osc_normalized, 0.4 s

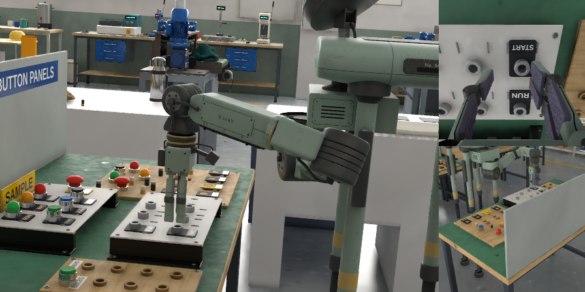R 494 215 83, 0 0 -100, 0 100 0, 54. Base. Camera 253 1642 532, 11 -97 -20, -99 -12 6

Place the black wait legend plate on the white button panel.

[0.003, -0.564, 0.040, 0.000, 0.000, 0.000, 0.10, 0.000, 0.000, 0.000]
